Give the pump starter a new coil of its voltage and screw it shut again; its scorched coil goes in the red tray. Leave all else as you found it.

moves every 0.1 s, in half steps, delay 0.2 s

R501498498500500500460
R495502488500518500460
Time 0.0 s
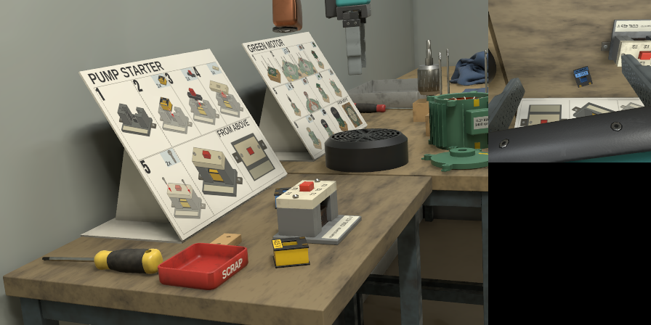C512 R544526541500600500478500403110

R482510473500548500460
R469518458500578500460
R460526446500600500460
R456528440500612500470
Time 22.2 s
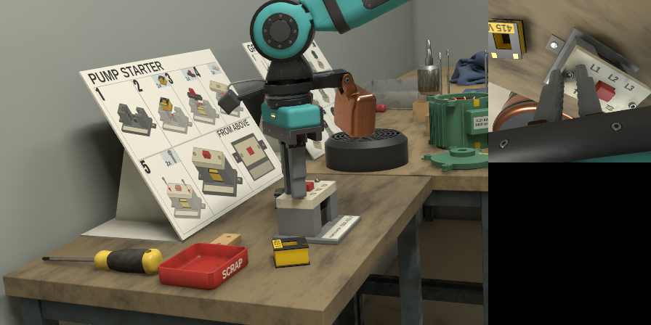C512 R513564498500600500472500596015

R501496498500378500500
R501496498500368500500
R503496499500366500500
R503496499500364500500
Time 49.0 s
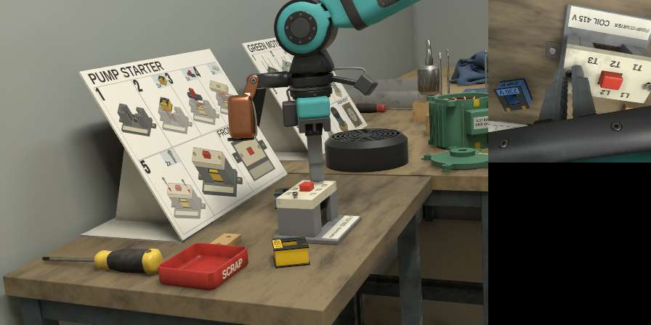C512 R523564519500600500505501400007

R503498499500366500500
R503498499500368500500
R503498499498368499500
R503498499501366498500
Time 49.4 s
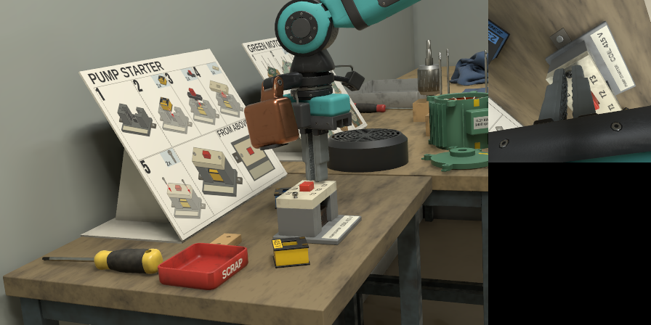C512 R523564519499600500578501437007

R502498501501366498500
R502498501501366498500
R502498501501368498500
R502498501500374500500
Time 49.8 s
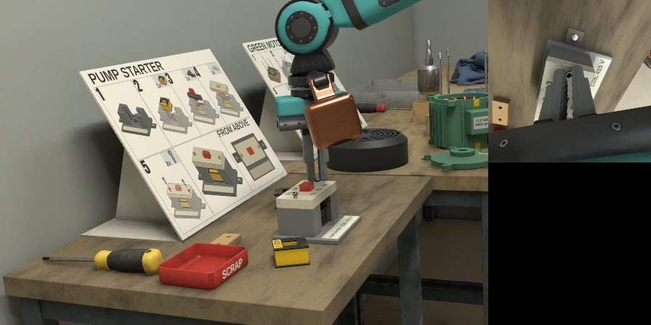C512 R523564519499600500599501516007

R502498501500412500500
hold
hold
hold
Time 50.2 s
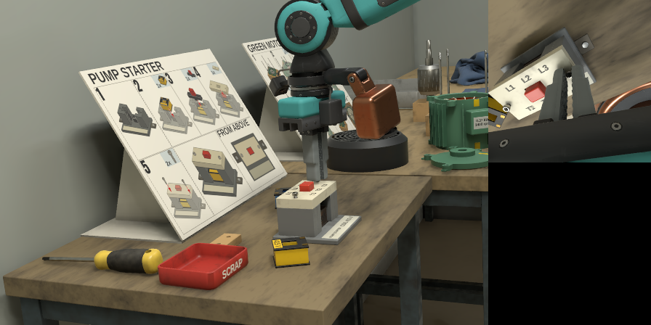C512 R523564519500600499567501574007

hold
R502498501502546501510
R502498501502592501507
R503498499500626500500
R501498498500634500500
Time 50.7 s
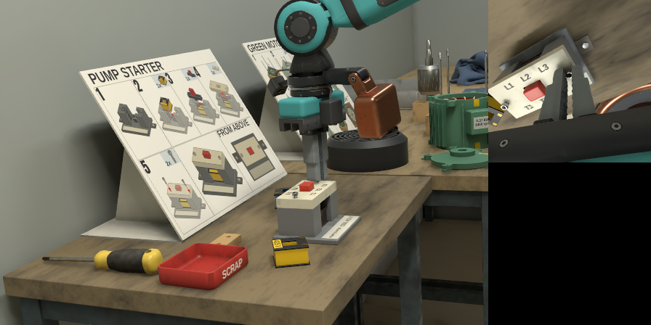C512 R523564519500600499570500571010

R501498498500634500500
R501498498500634500500
R503496499500634500500
R503496499500634500500
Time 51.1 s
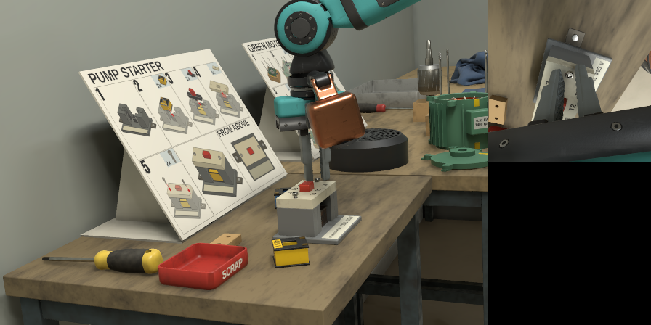C512 R523564519500600500600500499014

R502498501500634500500
R502498501501634503500
R503498499501632503500
R503496499502632501500
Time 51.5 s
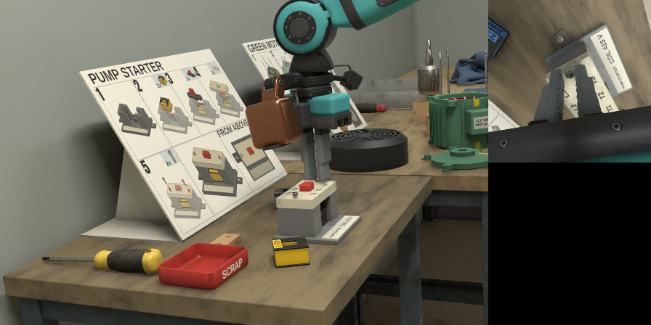C512 R523564519501600500566499425014

R501498498500634500500
R501498498500634500500
R501498498500634500500
R503496499500632500500
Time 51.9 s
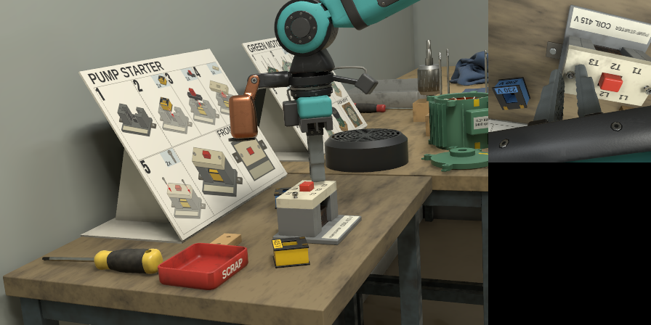C512 R523564519500600500488500401014

R502498501502634501500
R503498499502634501500
R501498498500634500500
R501496498500632500500
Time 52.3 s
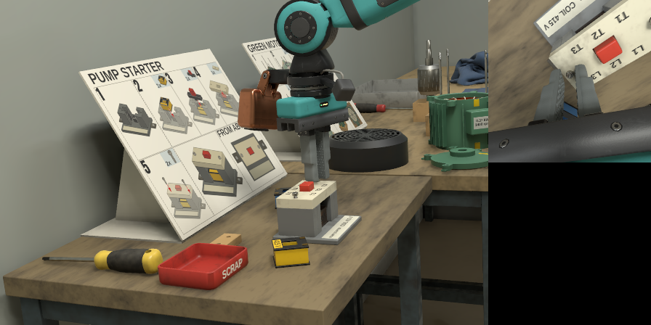C512 R523564519500600500418500442014

R500498500501632498500
R501498498501634498500
R501498498500634500500
R503498499500634500500
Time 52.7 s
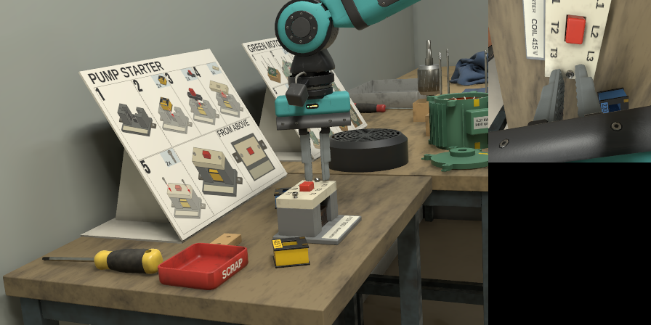C512 R523564519500600500402500522014

R502498501500632500500
R502498501500626500500
R500498500500588500500
R501496498500536500486
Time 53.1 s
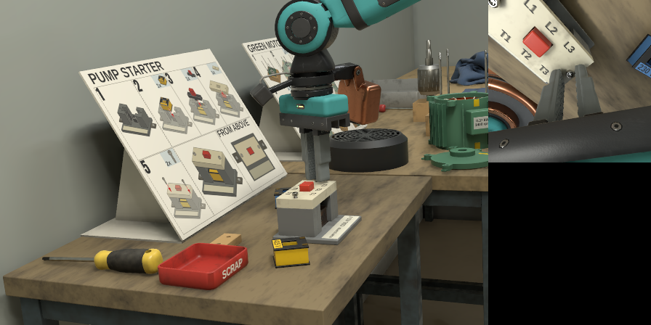C512 R523564519500600500451500587014

R501496498498464499500
R503498499500410500500
R503498499500376500500
R503498499500368500500
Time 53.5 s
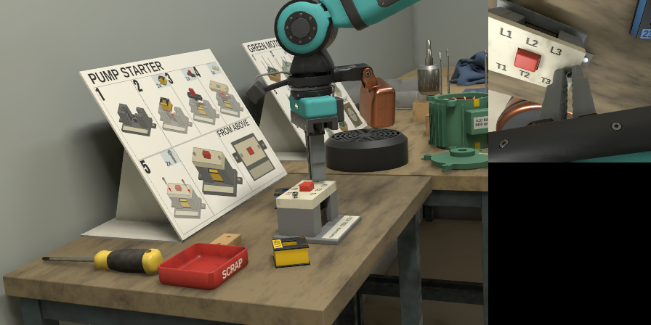C512 R523564519500600500480500598007

R503498499500366500500
R503496499500366500500
R503498499500366500500
R503498499500366500500
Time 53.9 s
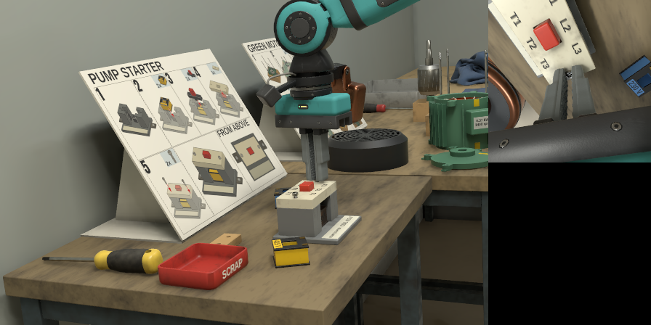C512 R523564519500600500416500555007

R503498499500366500500
R503498499500366500500
R503498499500368500500
R503498499500368500500
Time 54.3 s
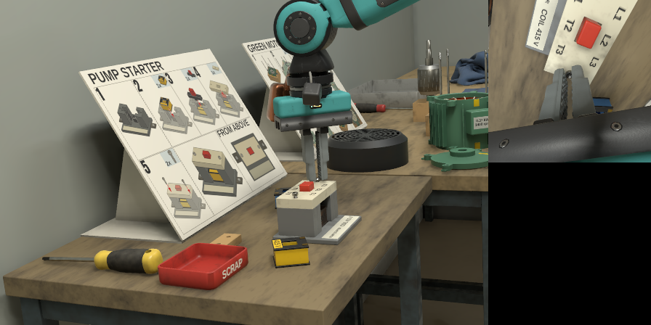C512 R523564519500600500403500474007

R503498499500366500500
R503498499500366500500
R503498499498366499500
R503498499498368499500
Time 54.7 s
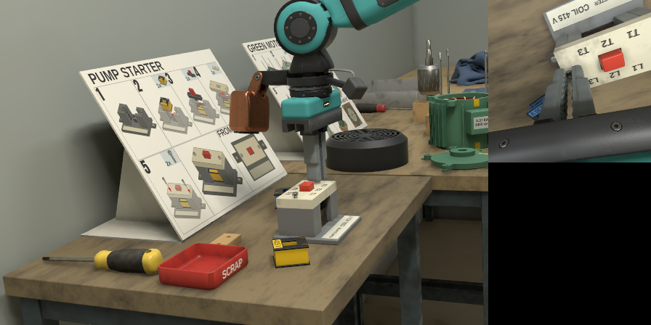C512 R523564519500600501454501411007

R503498499498366499500
R503498499500366500500
R503498499500366500500
R503498499500368500500
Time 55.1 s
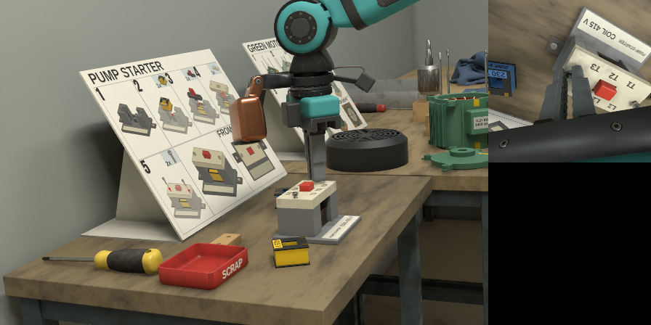C512 R523564519500600500536500407007

R503498499500368500500
R503498499501366498500
R503498499501366498500
R503498499501366498500
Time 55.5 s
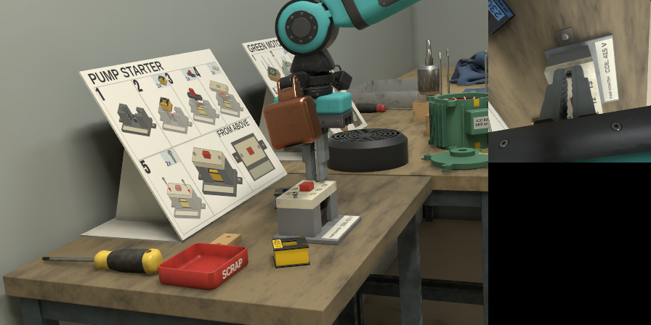C512 R523564519499600500593501464007

R503498499501366498500
R502498501501374498500
R502498501501414498500
R502498501500458500500
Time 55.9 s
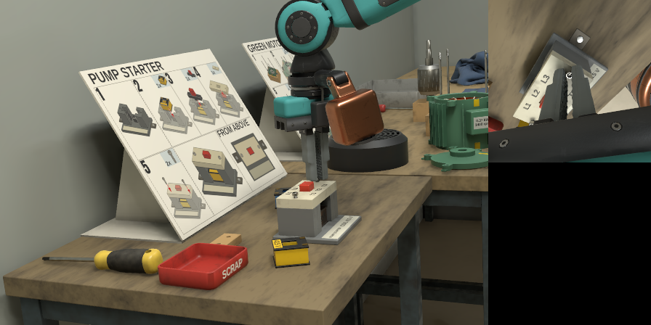C512 R523564519499600500589501545007

R503498499500488500500
hold
hold
R503498499500546500510
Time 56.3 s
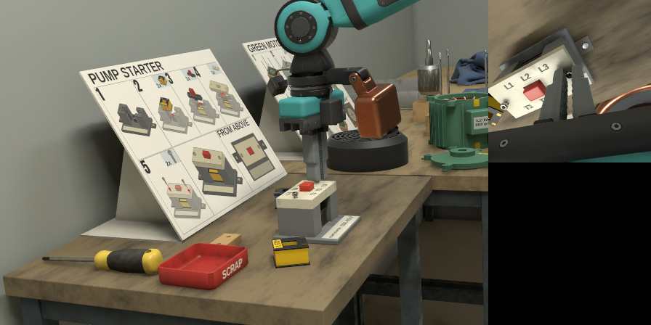C512 R523564519500600500566500576007

R502498501500594500508
R502496501500626500500
R500496500500634500500
R501498498500634500500
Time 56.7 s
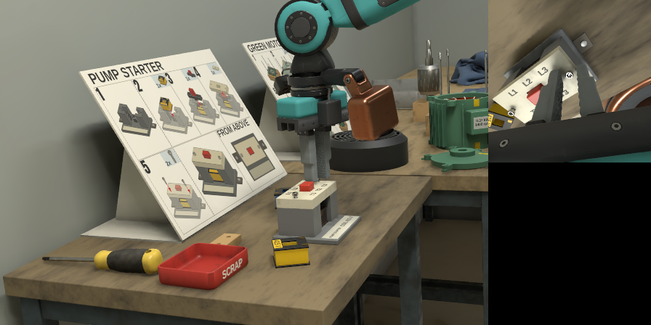C512 R523564519500600500582500558017

R503498499500634500500
R503498499500634500500
R503496499499634502500
R501498498499634502500
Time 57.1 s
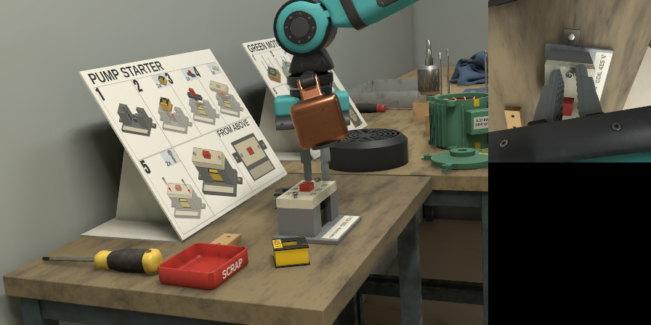C512 R523564519500600500598500478015

R503498499502634501500
R502498501500632500500
R503498499500632500500
R501496498502634501500
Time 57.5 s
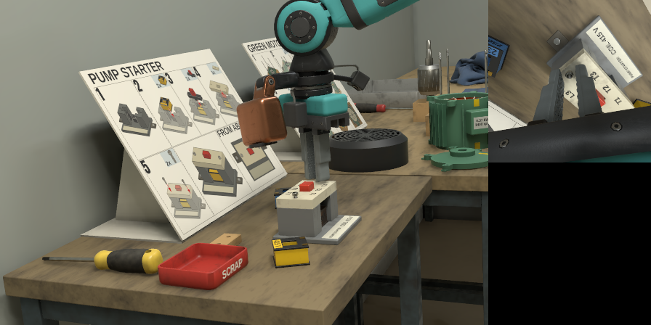C512 R523564519500600500548500413015

R501498498502634501500
R501498498502634501500
R502498501500632500500
R503496499500632500500
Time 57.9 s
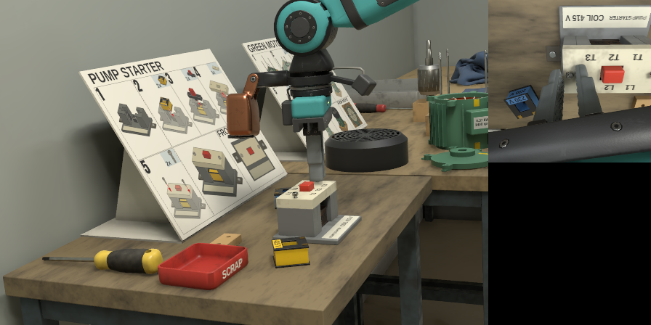C512 R523564519500600500468500405015

R503496499500634500500
R501498498500634500500
R500498500500634500500
R500498500501634498500
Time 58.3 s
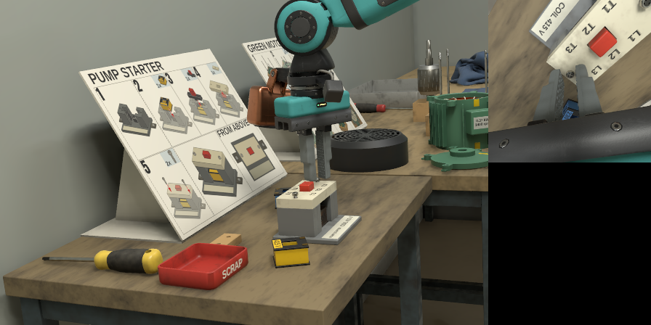C512 R523564519500600500408500460015

R503498499501634498500
R503498499501632498500
R501498498500632500500
R500498500500634500500
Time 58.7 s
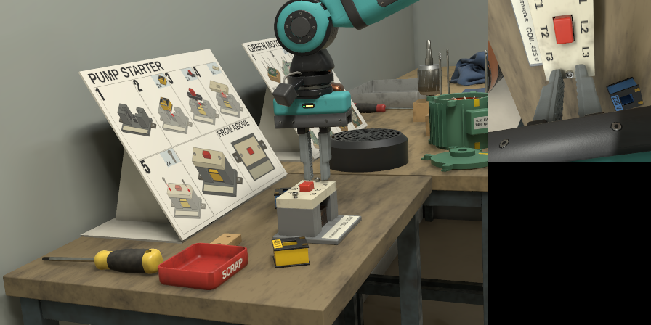C512 R523564519500600500409500542015

R501498498500626500500
R503498499500588500500
R503496499500534500485
R502496501500464500500
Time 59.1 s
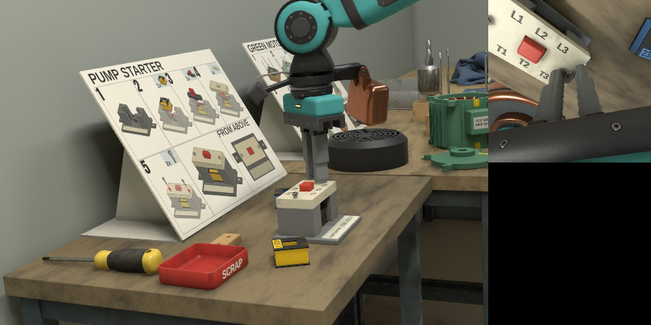C512 R523564519500600500470500595015

R500498500500410500500
R501498498500378500500
R501498498500368500500
R501498498500366500500
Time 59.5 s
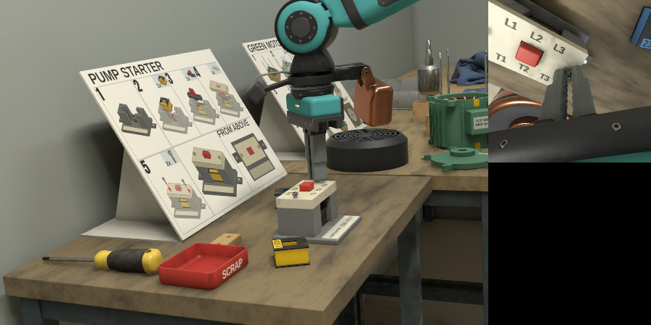C512 R523564519500600500464500593007

R501498498500366500500
R501498498500366500500
R503498499500366500500
R503498499500366500500
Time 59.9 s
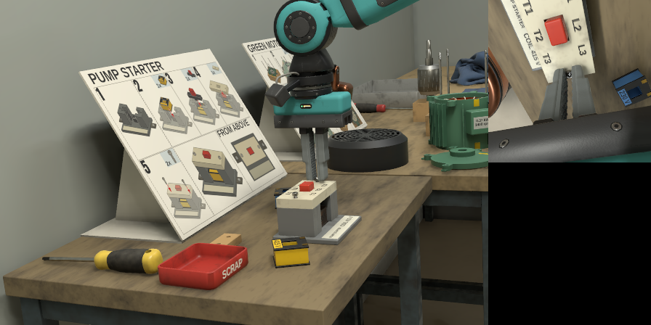C512 R523564519500600500407500536007

R503498499499368502500
R503498499499368502500
R503498499500366500500
R503498499500366500500
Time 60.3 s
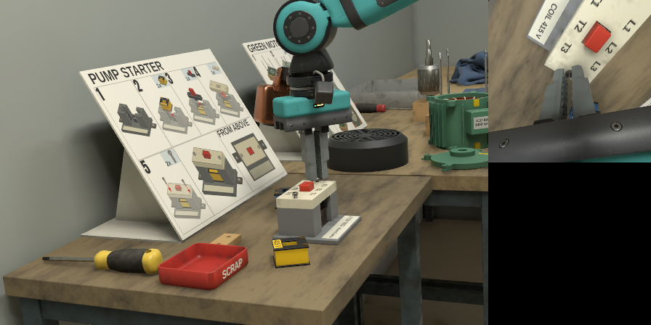C512 R523564519500600500411500455007

R503498499500366500500
R503498499498366499500
R503498499498366499500
R503498499500368500500
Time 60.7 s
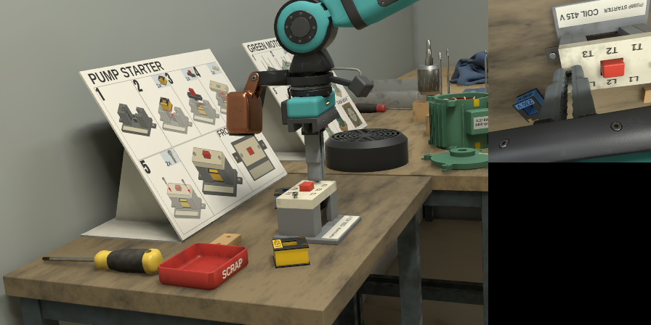C512 R522564519500600500474500403007

R503498499500368500500
R503498499500366500500
R504498500501366498500
R504498500501366498500
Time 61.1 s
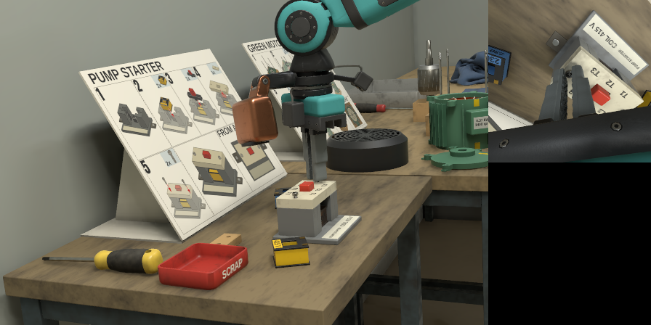C512 R522564519499600500554500416007

R502498501501368498500
R502498501501366498500
R502498501500366500500
R502498501500366500500
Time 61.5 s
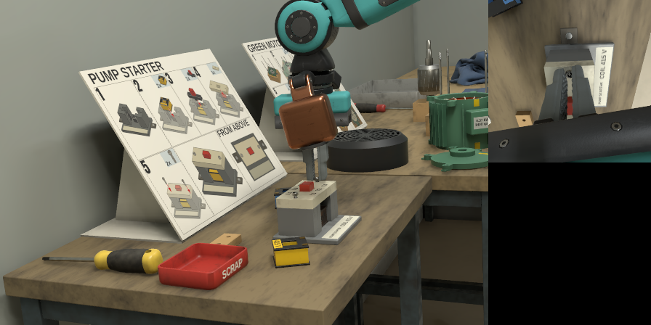C512 R523564519499600500599501484007

R502498501500374500500
R502498501501414498500
R502498501501458498500
hold
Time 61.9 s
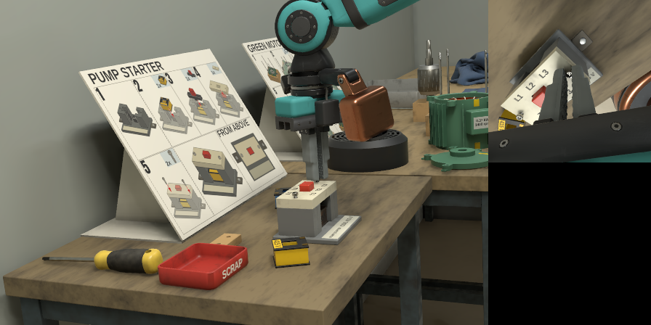C512 R523564519500600499578501562007

R502498501502498501500
hold
hold
R502498501500548500510
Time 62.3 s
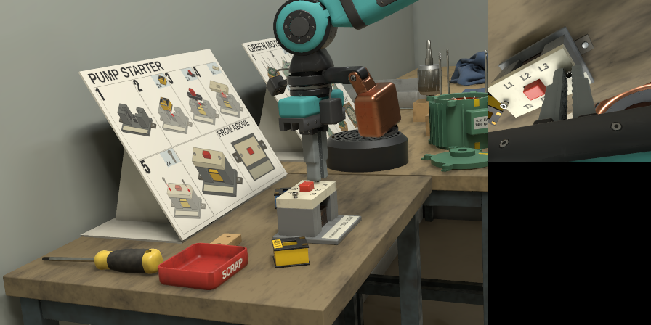C512 R523564519500600499565500576007

R502498501500594500507
R501498498500626500500
R501496498500632500500
R501496498500634500500
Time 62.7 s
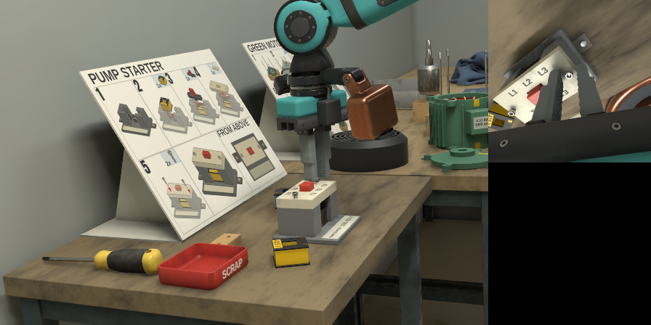C512 R523564519500600500582500557017

R502496501500634500500
R503498499502634501500
R503498499502634501500
R503498499502634501500
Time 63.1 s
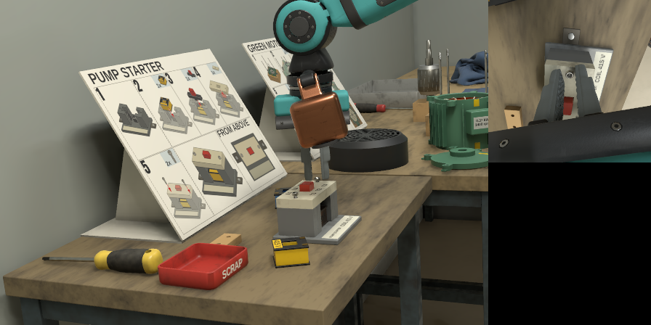C512 R523564519501600500598499478014

R502498501499634502500
R500498500499634502500
R501498498500634500500
R501496498502632501500
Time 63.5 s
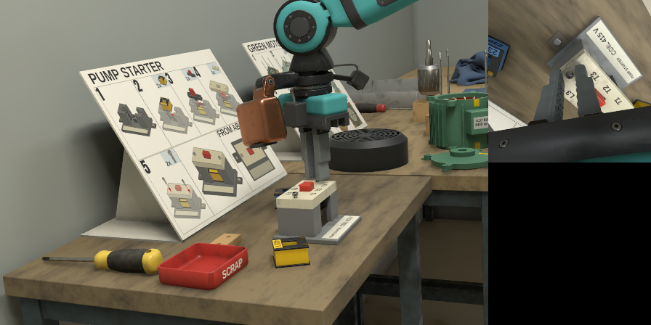C512 R523564519500600500549500413014

R503498499502632501500
R503496499502632501500
R503498499500634500500
R501498498500634500500
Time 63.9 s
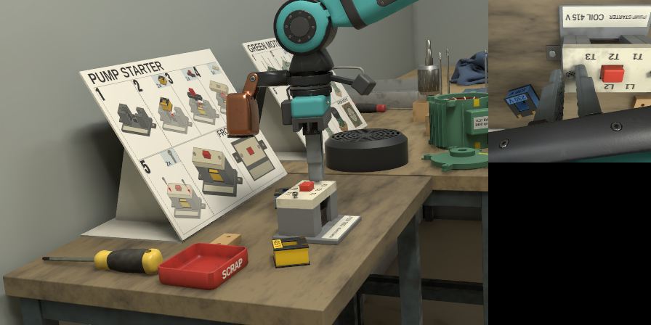C512 R523564519500600500468500405014

R501498498500634500500
R501498498500634500500
R503498499500634500500
R502498501501634498500
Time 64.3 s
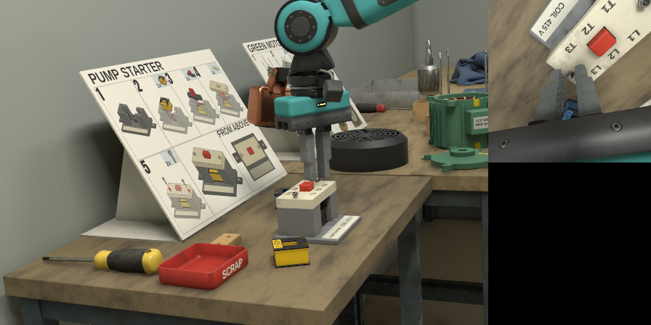C512 R523564519500600500408500461014

R502498501501632498500
R500498500501632498500
R501498498500634500500
R501496498500634500500
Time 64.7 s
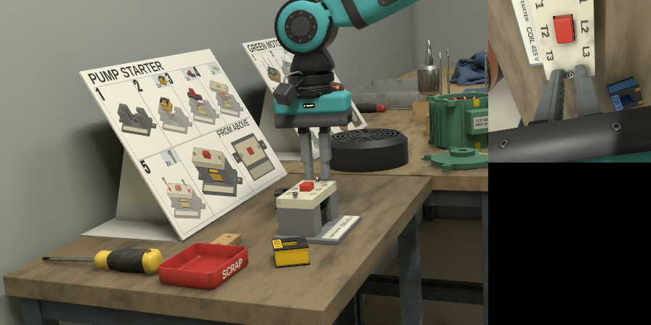C512 R523564519500600500409500542014

R503496499500626500500
R503498499500586500500
R503498499500534500486
R501498498500464500500
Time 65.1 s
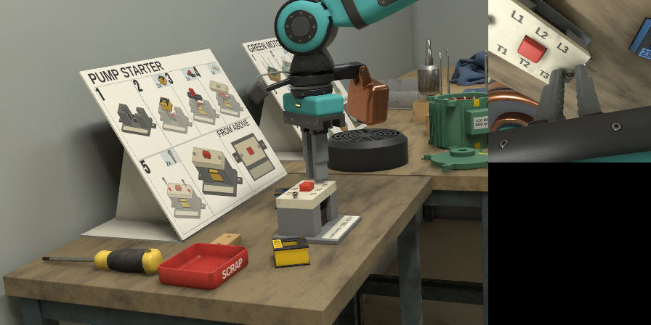C512 R523564519500600500470500595014

R500496500500410500500
R500496500500378500500
R501496498500368500500
R501496498500366500500
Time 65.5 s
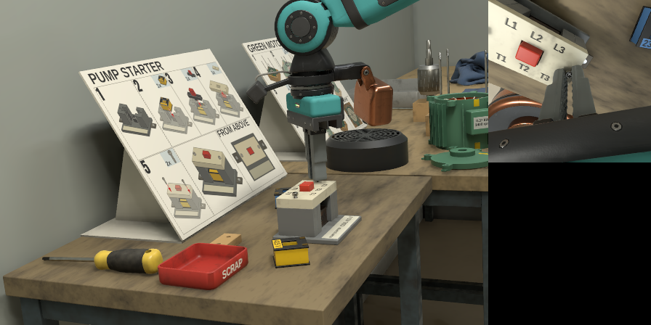C512 R523564519500600500464500593007

R501496498500366500500
R501496498500366500500
R501498498499366502500
R503496499499368502500
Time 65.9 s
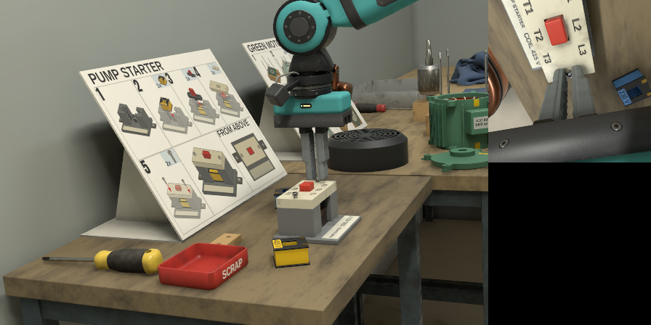C512 R523564519501600500407501536007

R503496499499368502500
R503496499500366500500
R503498499500366500500
R504498497500366500500
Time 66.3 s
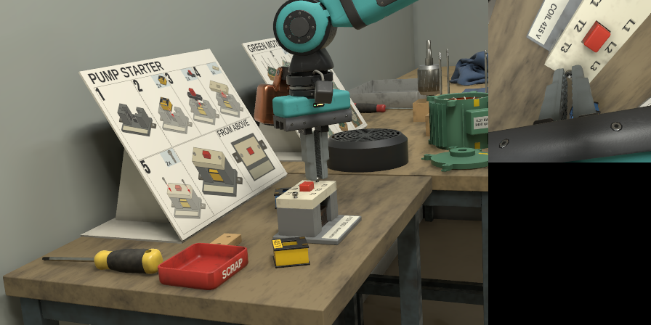C512 R523564519500600500411500455007

R503496499498366499500
R503498499498366499500
R503498499498368499500
R503496499500368500500
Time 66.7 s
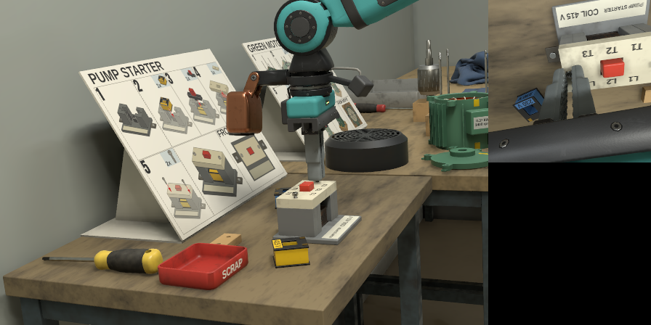C512 R522564519500600501474501403007

R503496499500366500500
R504498500500366500500
R504498500498366499500
R504498500498366499500
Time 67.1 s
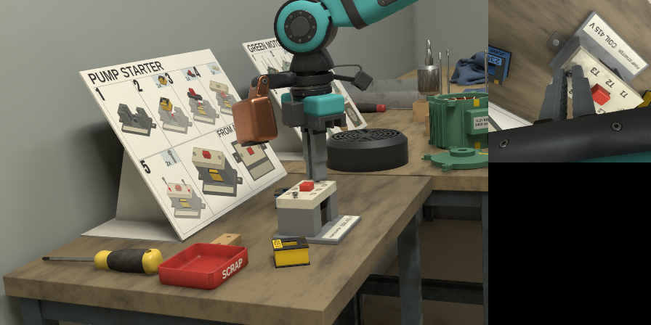C512 R522564519500600501554501416007

R502496501501366498500
R502498501501368498500
R502498501501368498500
R502498501500366500500
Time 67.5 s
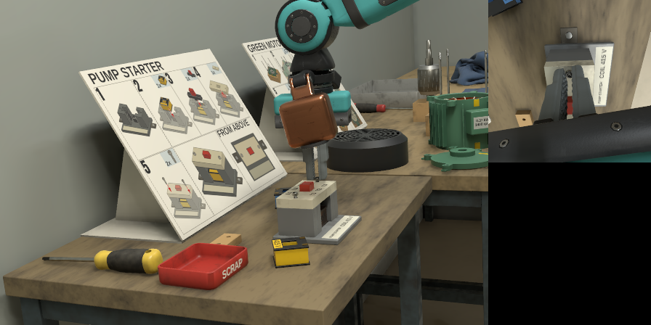C512 R523564519499600500599501485007

R502496501500374500500
R502498501502412501500
hold
hold
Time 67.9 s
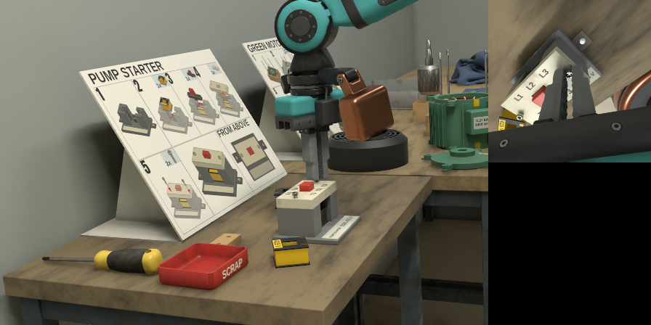C512 R523564519500600499578501562007

hold
hold
R502498501500544500510
R502498501500590500507
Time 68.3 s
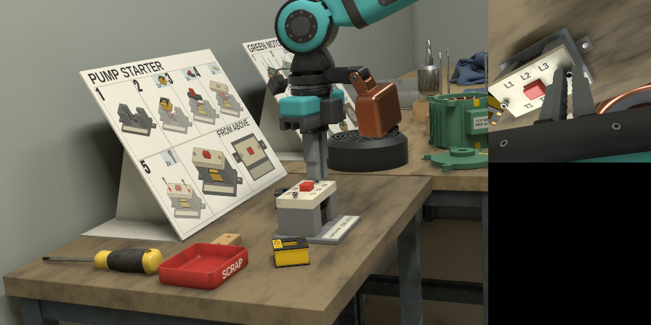C512 R523564519500600500566500575007

R502498501500622500500
R501496498500628500500
R501496498500628500500
R501496498500628500500
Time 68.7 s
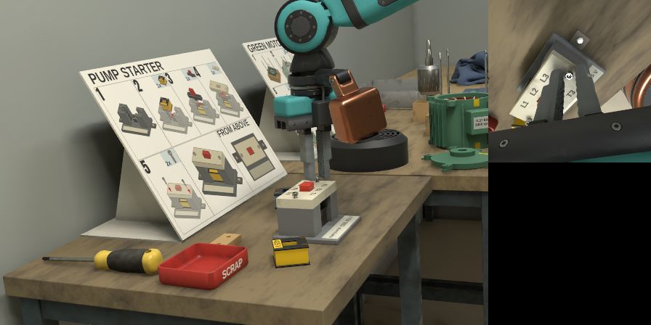C512 R523564519500600500595500532014

R503498499500628500500
R503498499500628500500
R503498499500628500500
R502498501502628501500
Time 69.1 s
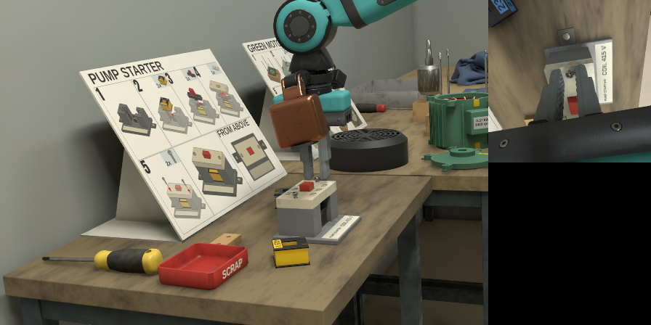C512 R523564519500600500589500454014

R500498500502628501500
R501498498501628503500
R501498498499628502500
R503496499500628500500
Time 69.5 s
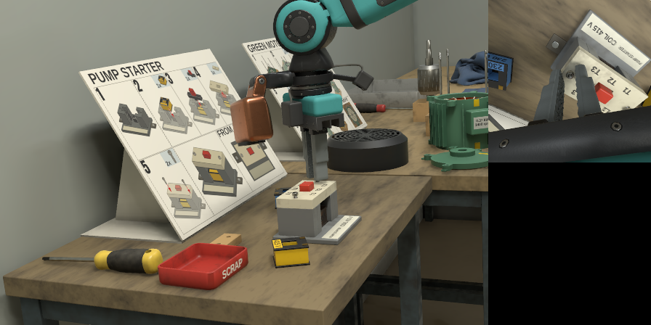C512 R523564519501600500528500404014

R503496499500630500500
R503498499502630501500
R503498499502628501500
R503498499500628500500
